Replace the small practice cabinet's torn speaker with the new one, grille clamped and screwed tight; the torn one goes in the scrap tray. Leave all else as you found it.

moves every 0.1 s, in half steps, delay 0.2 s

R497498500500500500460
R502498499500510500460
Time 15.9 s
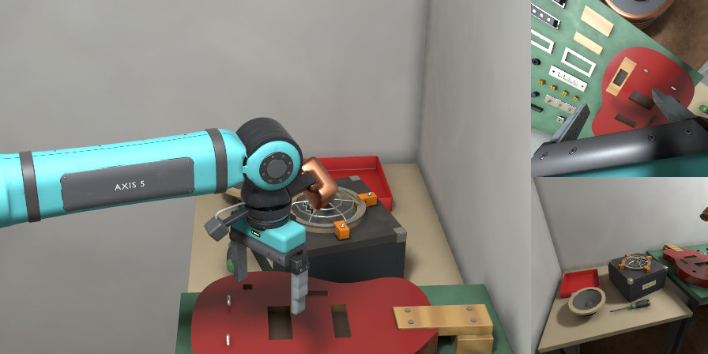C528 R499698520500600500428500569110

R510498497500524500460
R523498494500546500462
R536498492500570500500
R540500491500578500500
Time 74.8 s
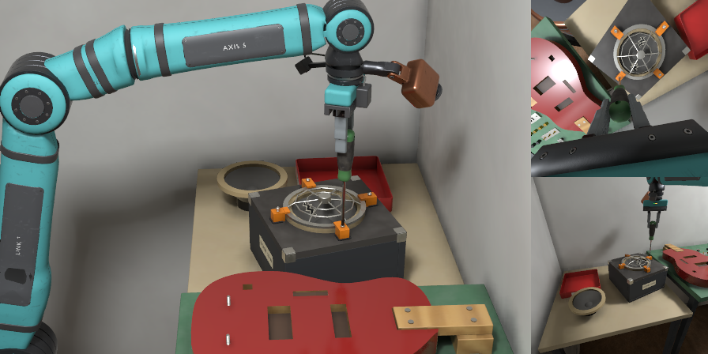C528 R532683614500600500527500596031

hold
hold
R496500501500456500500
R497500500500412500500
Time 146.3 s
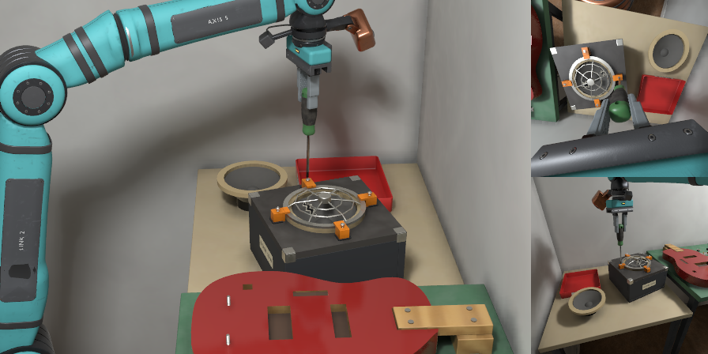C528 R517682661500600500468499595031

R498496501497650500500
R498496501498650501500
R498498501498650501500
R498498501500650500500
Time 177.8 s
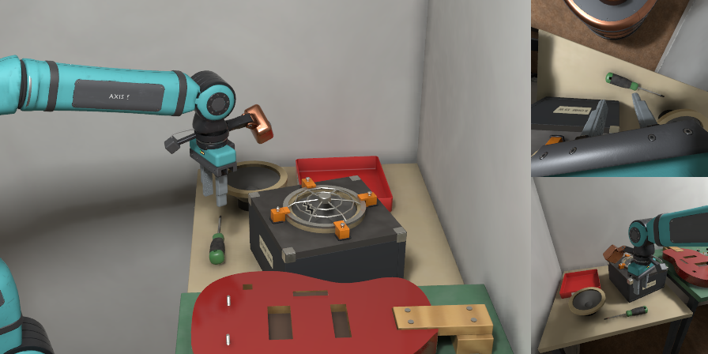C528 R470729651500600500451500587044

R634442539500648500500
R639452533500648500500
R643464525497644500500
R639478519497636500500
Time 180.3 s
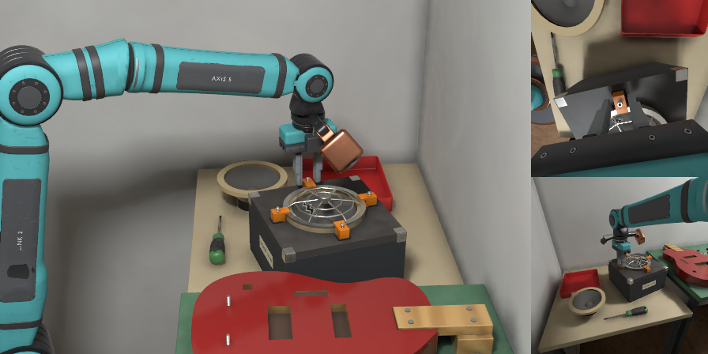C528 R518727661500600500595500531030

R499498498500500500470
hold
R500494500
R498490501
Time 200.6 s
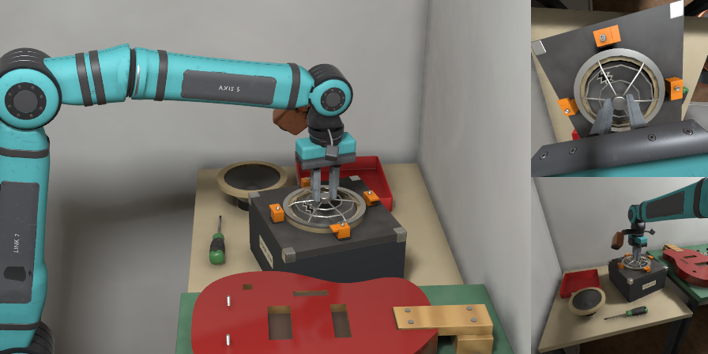C528 R525723637500600500405500469025

R490456500499500498500
R472448495499496498500
R450446489499490498500
R417458481500482500500
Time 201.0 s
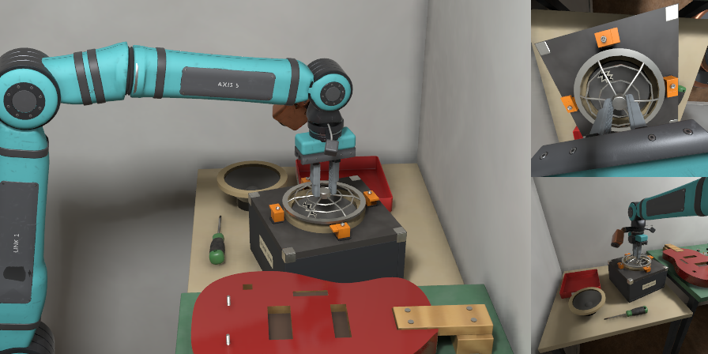C528 R525719637500600500405500469025

R388470474500476500500
R363484467500470500500
R351492464500468500500
R346500460500468500500
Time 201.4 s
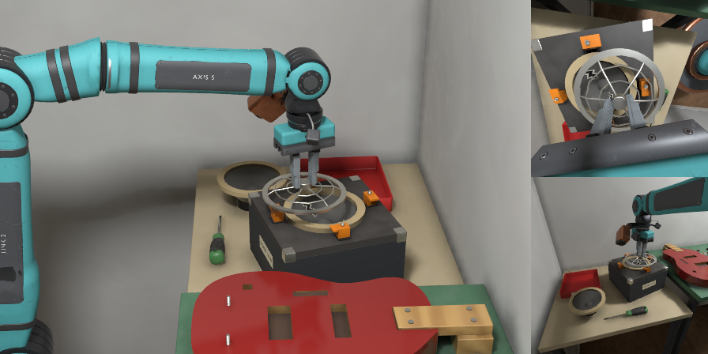C528 R512714634500600500408500460025

R349510458500468500500
R357524452500466500500
R369540448500466503500
R398566447500466503500
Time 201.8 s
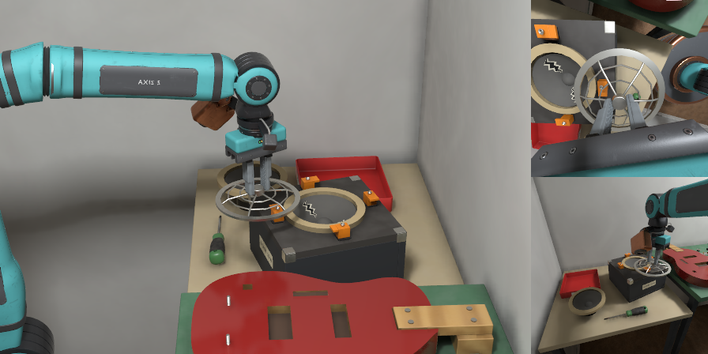C528 R489714628501600500417501444025

R428588451498466501500
R465614454498466501500
R492630459500468500500
R509634464500468500500
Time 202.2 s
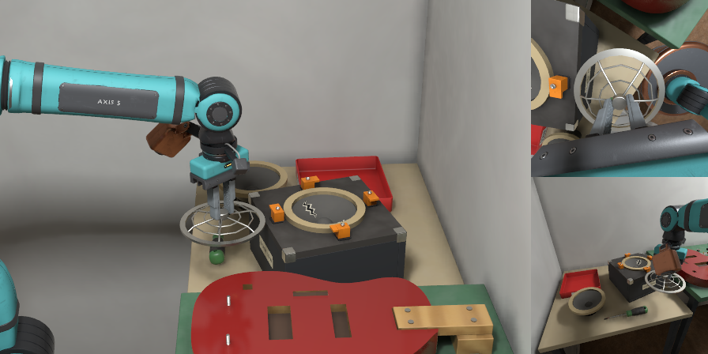C528 R474725620500600500429500430025

R514626468500472500500
R511602475500476500500
R509572481500484500500
R503542488500490500500
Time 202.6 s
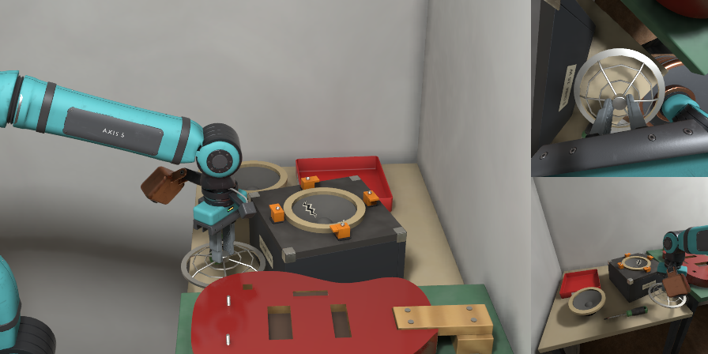C528 R475746614500600500442500418025

hold
hold
hold
R500496500
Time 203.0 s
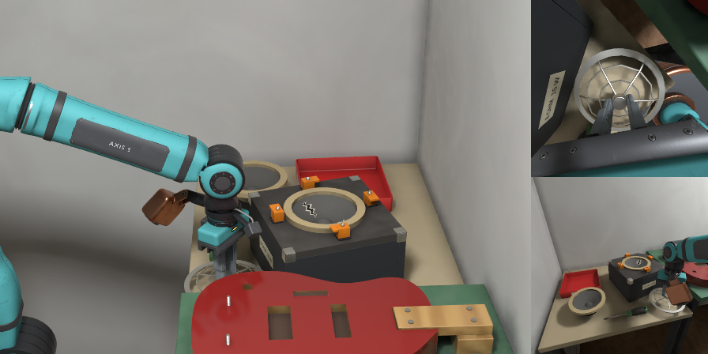C528 R476753612500600500447500415025

hold
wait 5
R500506500
R500516500
R499530498
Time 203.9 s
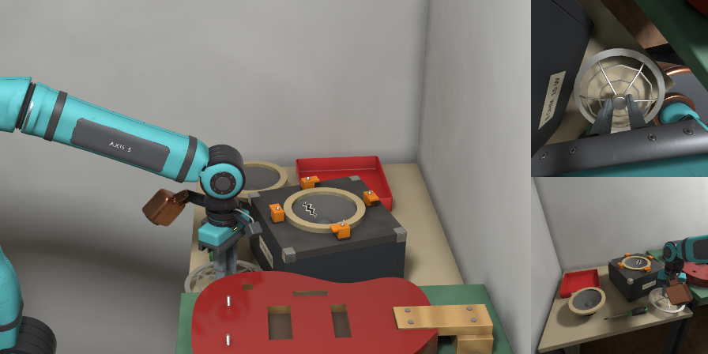C528 R476753612500600500447500415025

R499538498
R499534498
R499526498
hold
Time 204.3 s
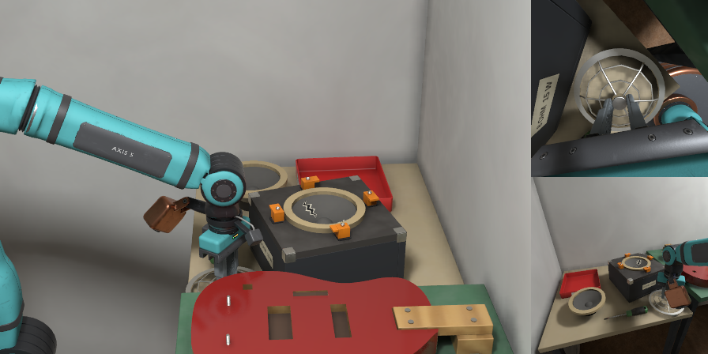C528 R476758612500600500447500415025

hold
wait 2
R498498501500500500510
hold
hold
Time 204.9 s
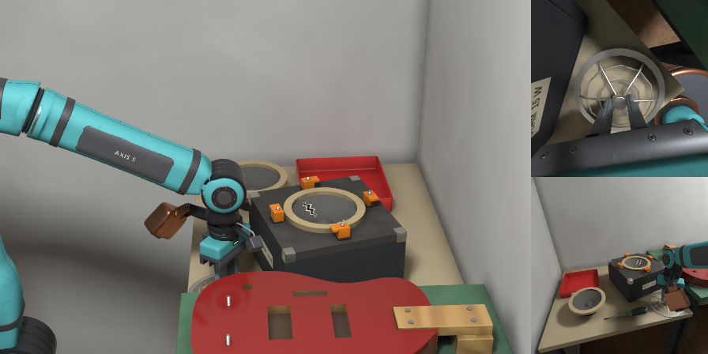C528 R476761612500600500447500415025

hold
hold
hold
hold
hold
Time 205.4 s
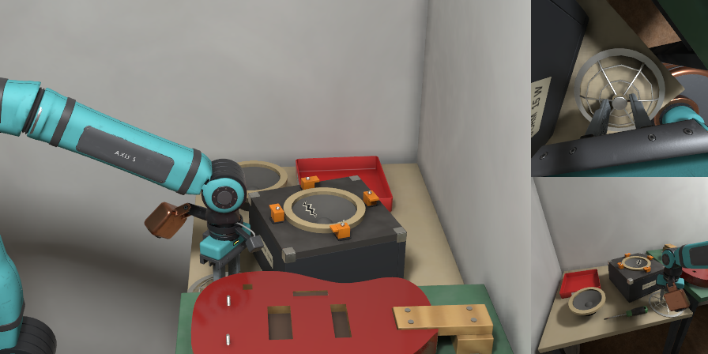C528 R476761612500600500447500415035

R499494498
R499486498499502498500
R504466502499512498500
R509442506500530500500
R522414514500558500500
R534392520500588500500
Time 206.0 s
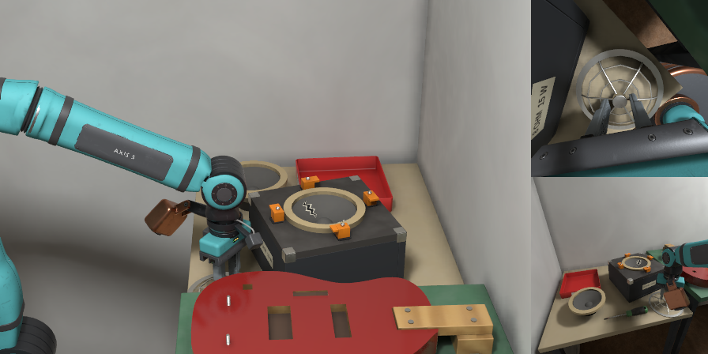C528 R477758612500600500444500417035

R546374526500614500500
R551368530502630499500
R557372535502640499500
R566384541499642498500
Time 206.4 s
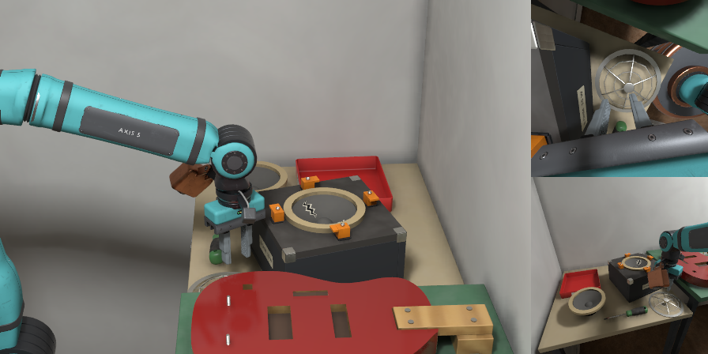C528 R482742615500600500413499451035

R576404551500642500500
R589432562500640500500
R600454571502640499500
R608472578499638498500
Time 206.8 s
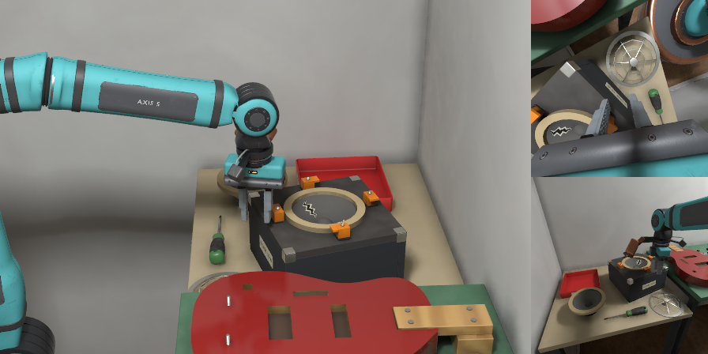C528 R493725622499600500403500525035

R613480582499638498500
R615486585499638498500
R613488586500638497500
R609490587500634497500
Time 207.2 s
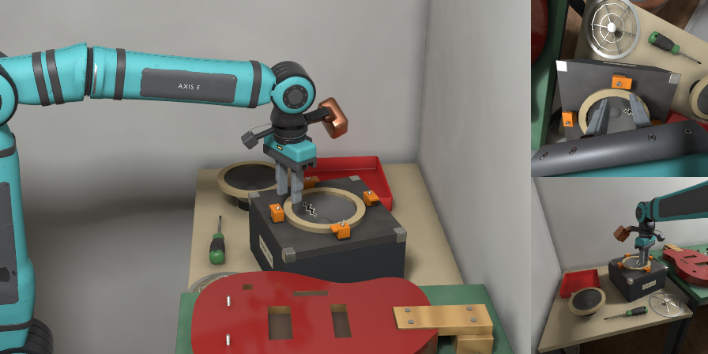C528 R510720634499600499447500585035

R602490584499628498500
R585492574500608500500
R563494561500584500500
R538496539502554499500
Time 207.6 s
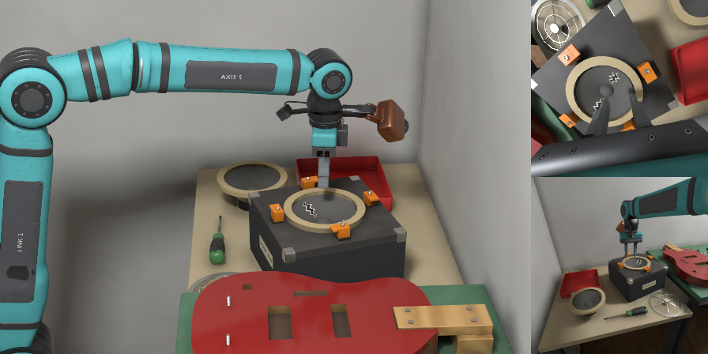C528 R527718647499600500516500599035

hold
R504496509499512498500
R500498503
hold
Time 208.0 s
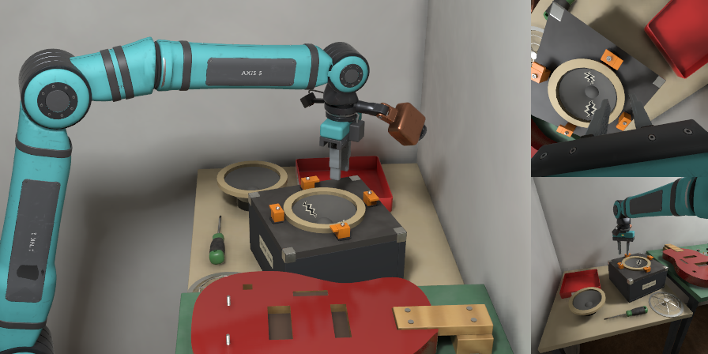C528 R534718653499600500545500589035

hold
R497508500500500500494
R497520500
R497538500
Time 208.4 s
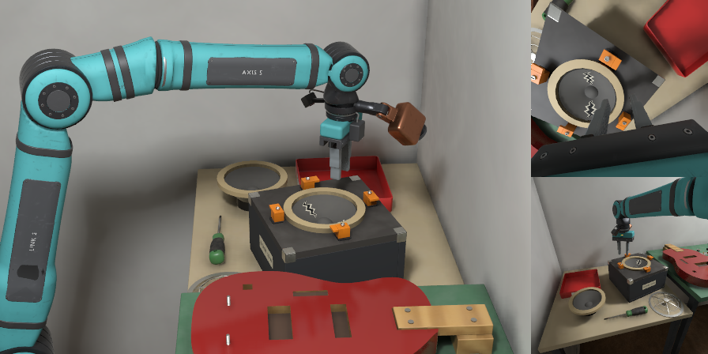C528 R534718654500600500546501589034

R497550500
R497552500
R497546500
R497534500502500499500
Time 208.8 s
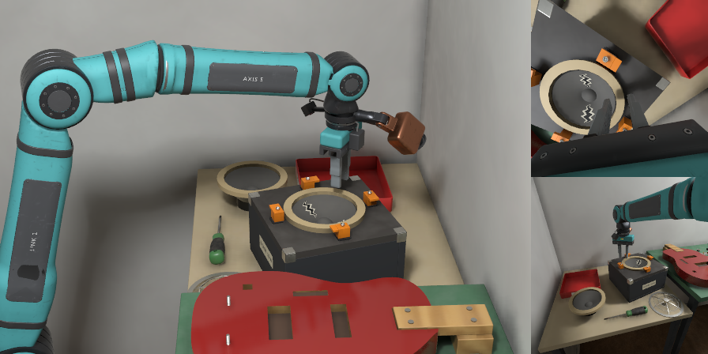C528 R534724653499600500546501589029

R496522501
R496512501
hold
R498500501
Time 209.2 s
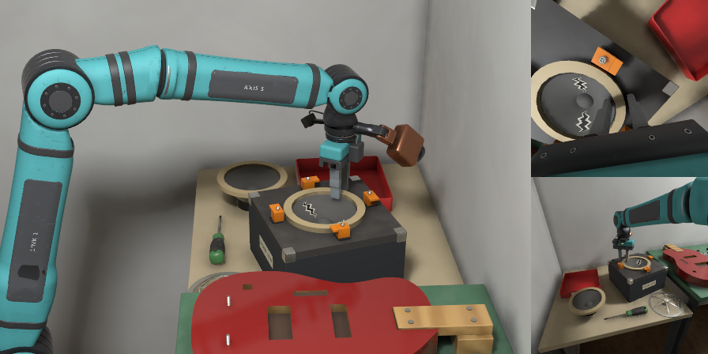C528 R534730653500600500546500589029

hold
hold
R497496500500500500472
hold
hold
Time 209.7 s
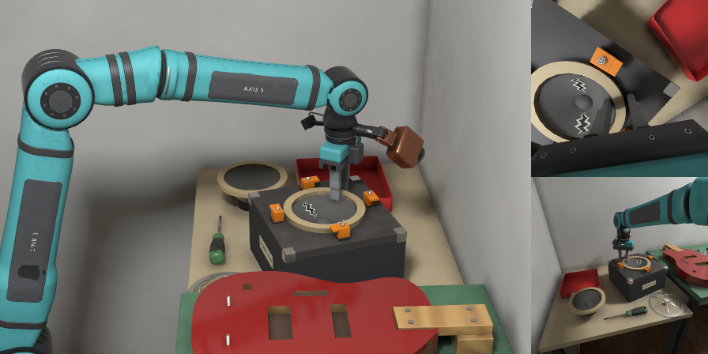C528 R534731654500600500546500589029

hold
R497494500502500499500
R497490500503500498500
R497480500510500493500
R496466498517500490500
R495452496527500486500
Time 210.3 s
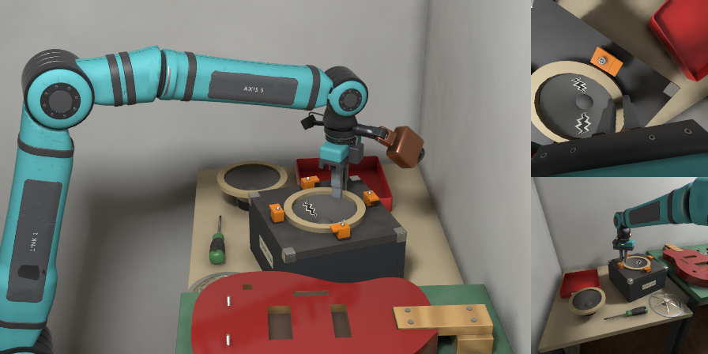C528 R534731653500600501546499589013

R493438493535500480500
R491430487541500478500
R487422482543500477500
R486418478545500477500
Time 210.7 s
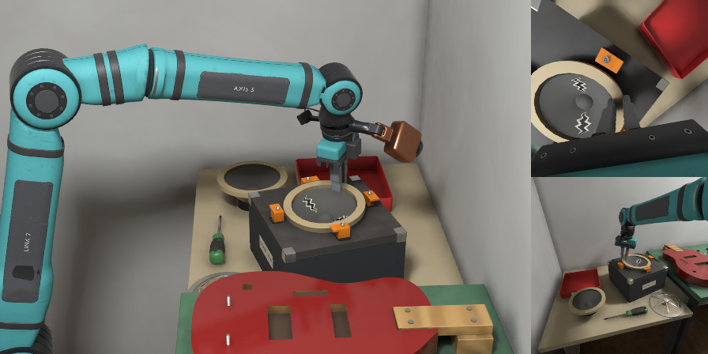C528 R534725653506599514545485588013

R484416474546500475500
R483412470546500475500
R482406468546500475500
R482398468543500477500
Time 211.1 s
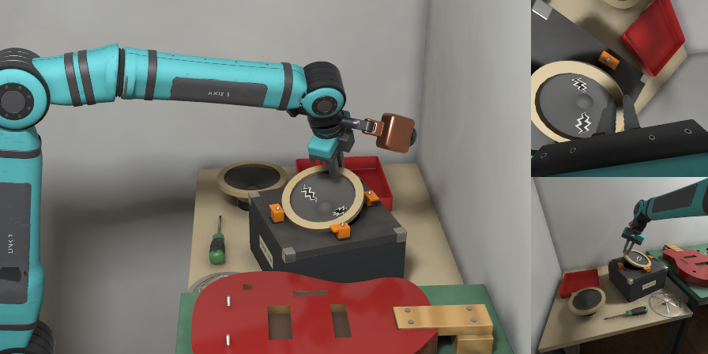C528 R532714650519591538541458581013

R482394471539500479500
R486396483534500483500
R491408504527498486500
R498428538520496490500
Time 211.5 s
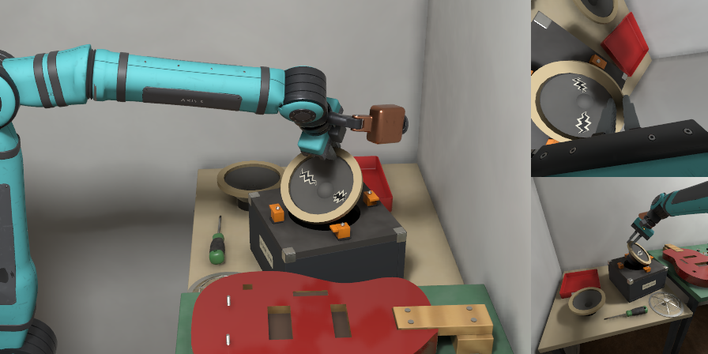C528 R530700646530576558534435567013

R506456574513494493500
R511478605508492497500
R515492624503492498500
R517500633500490500500
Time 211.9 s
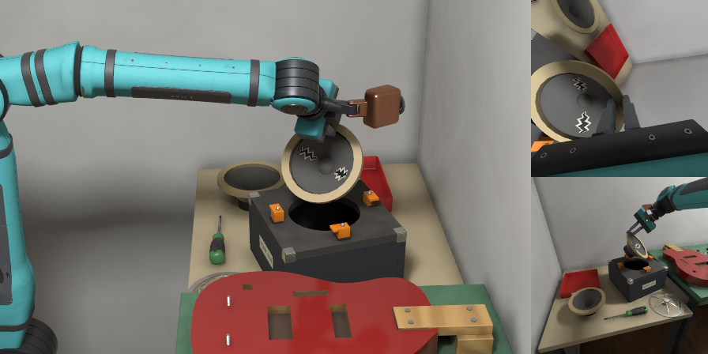C528 R530689650533565568529424559013

R517504638500490500500
R519506639500490500500
R517508640500490500500
R516514636500490500500
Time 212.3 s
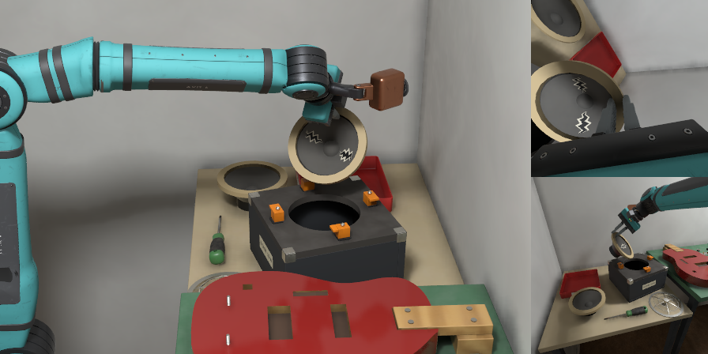C528 R533689669530564570526423559013

R514526630500490500500
R514546623500490500500
R513566614500490500500
R512582607500490500500
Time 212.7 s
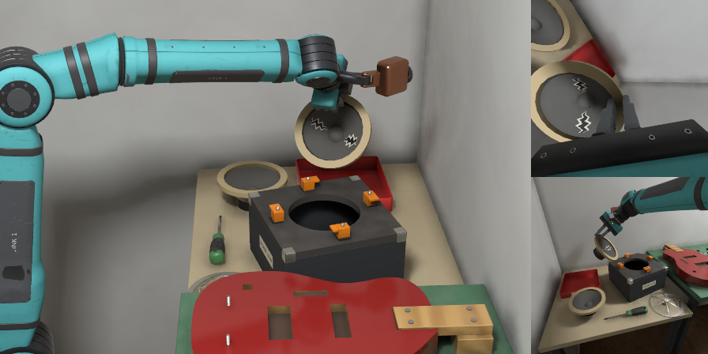C528 R536692691526564572522423560013

R512590602500490500500
R511592598498490501500
R511588591497492500500
R509576577499492498500
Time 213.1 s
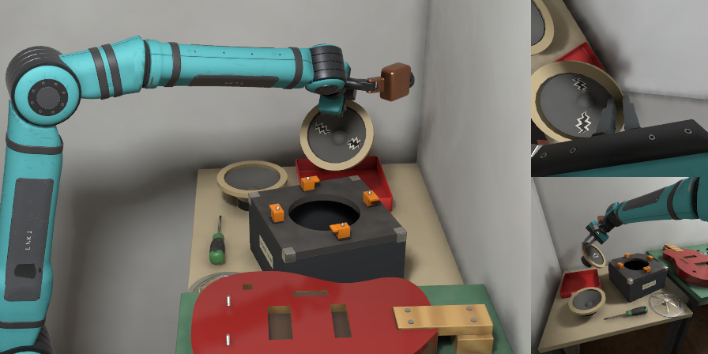C528 R539703708522564574519423561013

R505558558
R502536538500496500500
hold
hold
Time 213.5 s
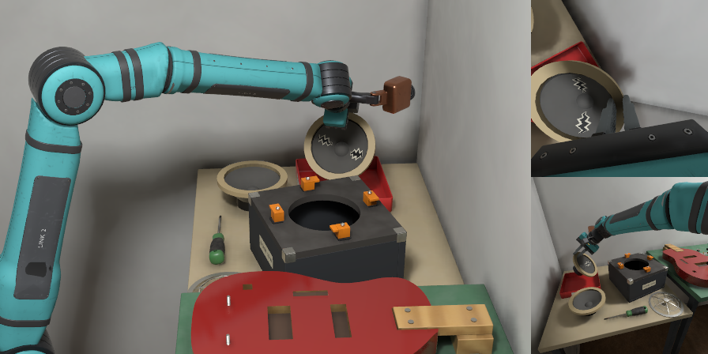C528 R541717722519564574516423562013

hold
hold
R497504500
R498514501497500500500
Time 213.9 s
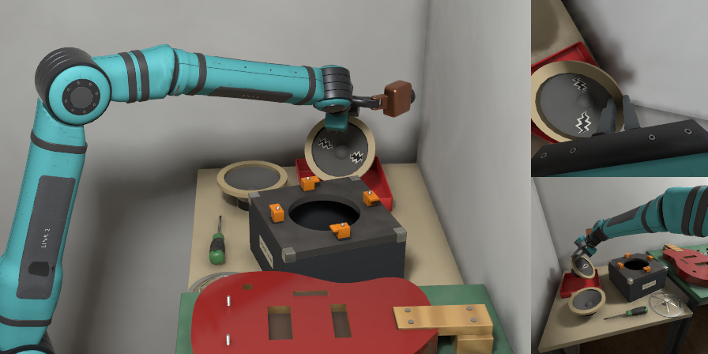C528 R541719724518564574515423562013

R500530503494500502500
R500544507490500503500
R502552513483500504500
R501554519477500506500
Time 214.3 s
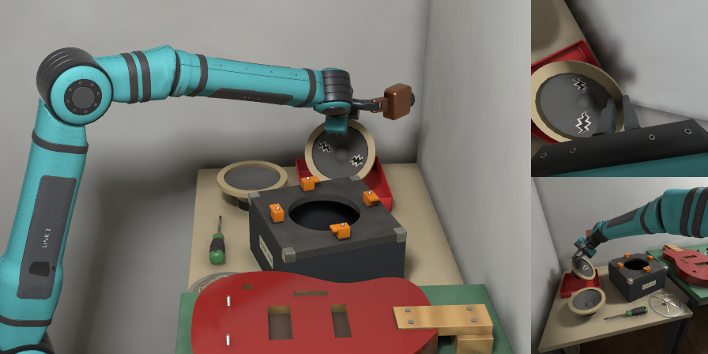C528 R541723724518565573516424564013

R504548522471500508500
R504540522466500507500
R503534525463500510500
R504528526460500509500
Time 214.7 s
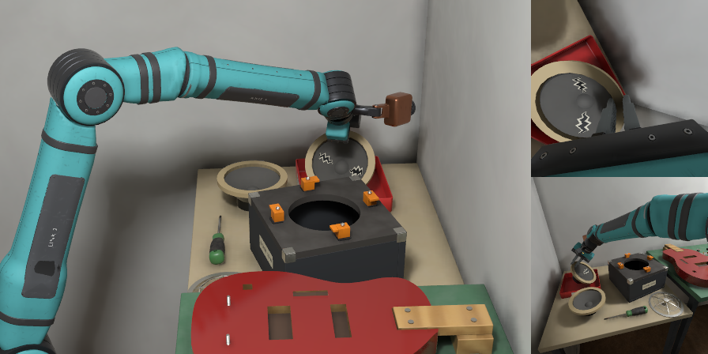C528 R542732727516575565518433572013

R504524526460500509500
R507522530460500509500
R507522530460500509500
R506522533460500509500
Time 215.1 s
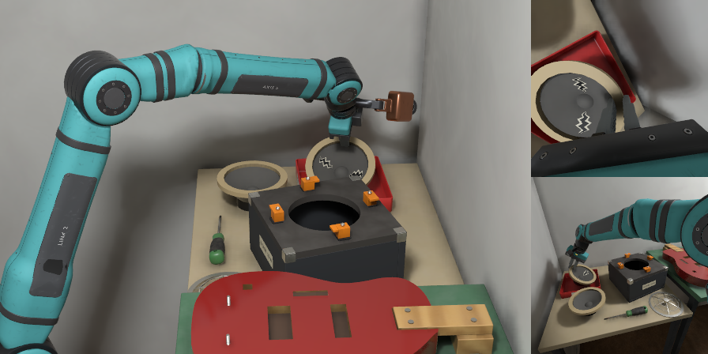C528 R543737732511587547521451585013

R508524531460500509500
R505526531460500509500
R505526528463500510500
R503524525466500507500
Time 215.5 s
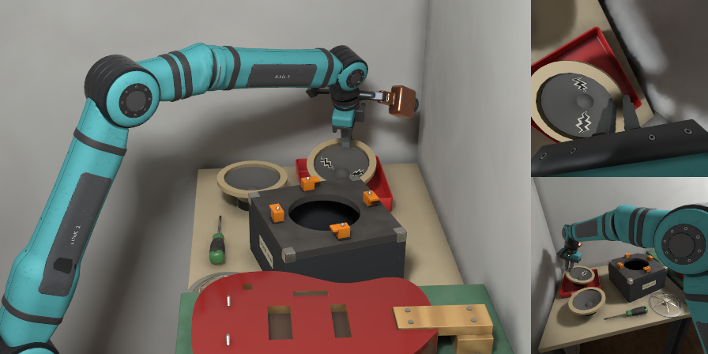C528 R544742737507596527523472593013

R504522519469500508500
R503520518473500507500
R502516513477500506500
R501510509483500504500
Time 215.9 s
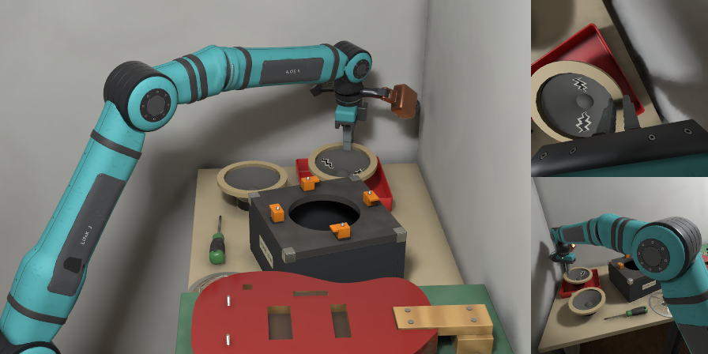C528 R545746740502600509524491597013

R501504504
hold
hold
hold
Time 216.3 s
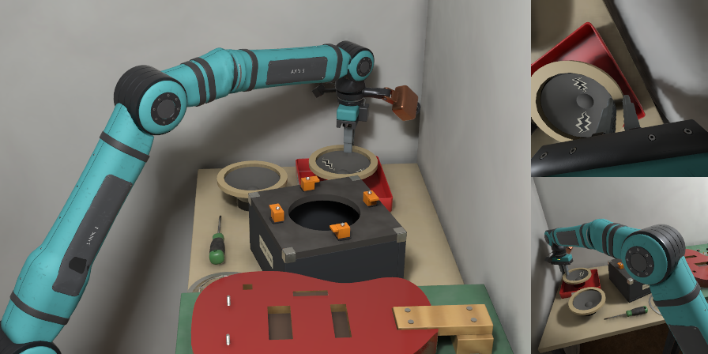C528 R546748742500600501524499597013

R499492498
hold
hold
hold
hold
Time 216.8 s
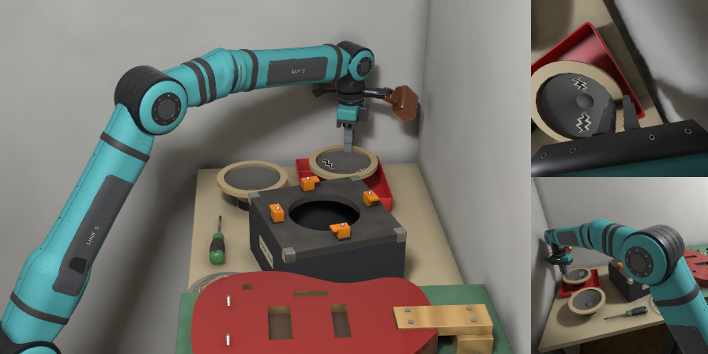C528 R546748742500600501524499597013

R499498498498500501515
hold
hold
hold
hold
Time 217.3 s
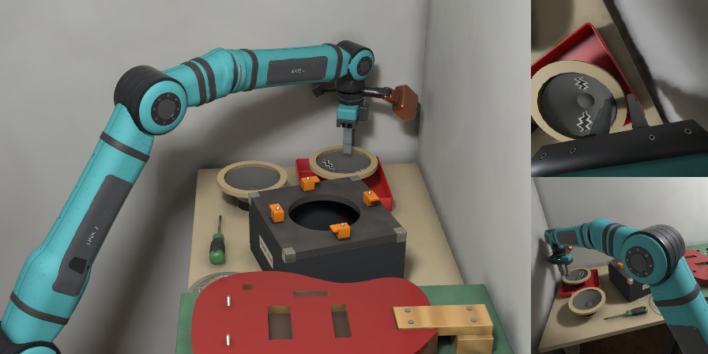C528 R546748742500600501524499597028

R497490500499500498500
R493480497
R478466494
R458458486
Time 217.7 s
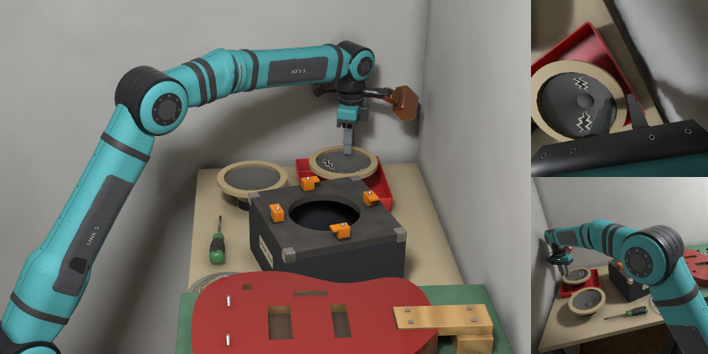C528 R546748742499600500524500597028

R424454476
R391456465
R364460457
R347464452
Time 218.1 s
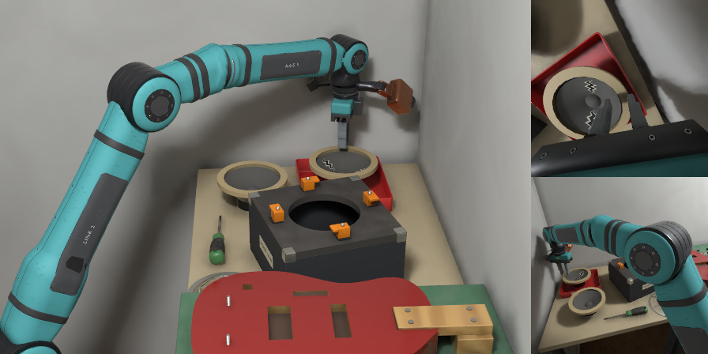C528 R541743741500600500524500597028

R339468448
R338468449
R346470450
R361472454
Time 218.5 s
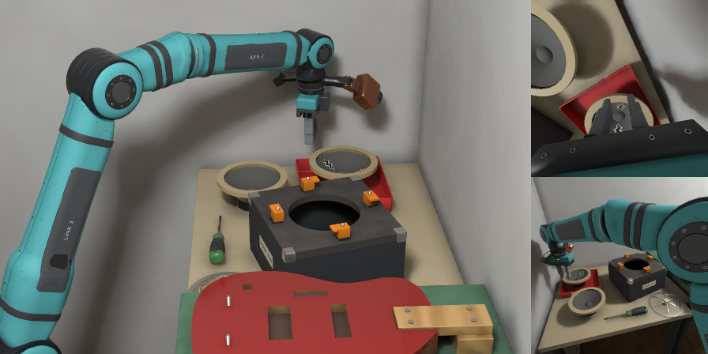C528 R518738734500600500524500597028

R391480465
R423484474
hold
R480494492
